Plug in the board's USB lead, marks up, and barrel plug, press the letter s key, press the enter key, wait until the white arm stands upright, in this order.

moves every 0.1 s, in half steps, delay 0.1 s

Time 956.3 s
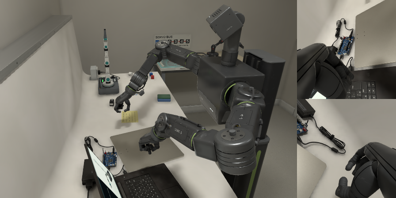C525 R461660536500600499406500466007t515525591i515554592m506536562r492534555l482533550e519592607 L498659449504600497582495443000t518463568i514460605m505464562r492466555l482468550e552596374

hold
hold
hold
hold
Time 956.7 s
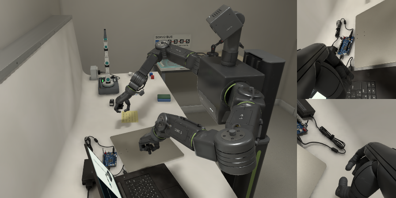C525 R461660536500600499406500466007t515525591i515554592m506536562r492534555l482533550e519592607 L498659449504600497582495443000t518463568i514460605m505464562r492466555l482468550e552596374

hold
hold
hold
hold
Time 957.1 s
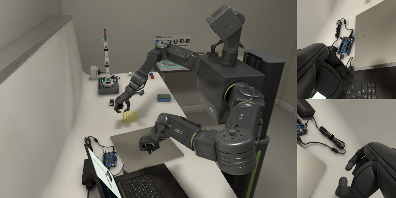C525 R461660536500600499406500466007t515525591i515554592m506536562r492534555l482533550e519592607 L498659449504600497582495443000t518463568i514460605m505464562r492466555l482468550e552596374

hold
hold
hold
hold
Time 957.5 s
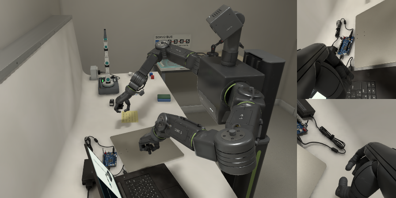C525 R461660536500600499406500466007t515525591i515554592m506536562r492534555l482533550e519592607 L498659449504600497582495443000t518463568i514460605m505464562r492466555l482468550e552596374

done
